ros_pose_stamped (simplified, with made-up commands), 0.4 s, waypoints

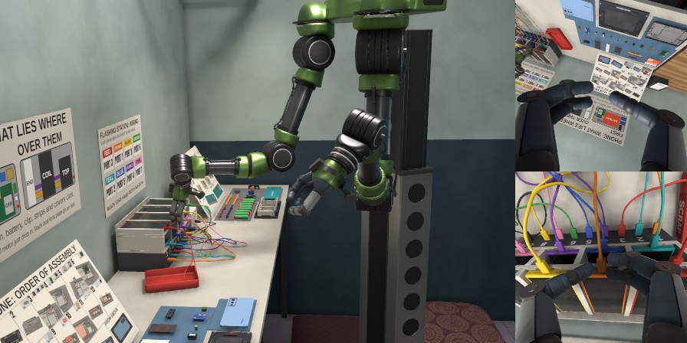R 564 -339 146, 16 -16 -97, 40 91 -9, 15, tips 0 -17 129, 12 16 131, -12 14 129. L 425 449 396, 56 -47 -68, 41 87 -26, 20, tips 0 19 129, 12 -18 130, -12 -18 131. Base. Camera 811 1475 735, -28 -93 -23, -95 30 -3
right_pose: {position: {x: 0.5644, y: -0.3394, z: 0.1462}, orientation: {x: 0.200, y: 0.973, z: -0.065, w: 0.094}}
right_gripper: {position: 0.0153}
right_thumb: {thumb_x: 0.0000, thumb_y: -0.0173, thumb_z: 0.1291}
right_index: {index_x: 0.0115, index_y: 0.0161, index_z: 0.1309}
right_middle: {middle_x: -0.0115, middle_y: 0.0140, middle_z: 0.1290}
left_pose: {position: {x: 0.4248, y: 0.4490, z: 0.3962}, orientation: {x: 0.150, y: 0.904, z: -0.202, w: 0.346}}
left_gripper: {position: 0.0202}
left_thumb: {thumb_x: 0.0000, thumb_y: 0.0192, thumb_z: 0.1294}
left_index: {index_x: 0.0115, index_y: -0.0179, index_z: 0.1303}
left_middle: {middle_x: -0.0115, middle_y: -0.0183, middle_z: 0.1305}
base: {forward: 0.0000, left: 0.0000, turn_left: 0.000}

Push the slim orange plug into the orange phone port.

right_pose: {position: {x: 0.5600, y: -0.3359, z: 0.1394}, orientation: {x: 0.204, y: 0.972, z: -0.024, w: 0.113}}
right_gripper: {position: 0.0199}
right_thumb: {thumb_x: 0.0000, thumb_y: -0.0175, thumb_z: 0.1291}
right_index: {index_x: 0.0115, index_y: 0.0161, index_z: 0.1307}
right_middle: {middle_x: -0.0115, middle_y: 0.0218, middle_z: 0.1320}
left_pose: {position: {x: 0.4258, y: 0.4496, z: 0.3956}, orientation: {x: 0.150, y: 0.904, z: -0.202, w: 0.345}}
left_gripper: {position: 0.0201}
left_thumb: {thumb_x: 0.0000, thumb_y: 0.0196, thumb_z: 0.1300}
left_index: {index_x: 0.0115, index_y: -0.0184, index_z: 0.1302}
left_middle: {middle_x: -0.0115, middle_y: -0.0183, middle_z: 0.1304}
base: {forward: 0.0002, left: -0.0001, turn_left: 0.000}
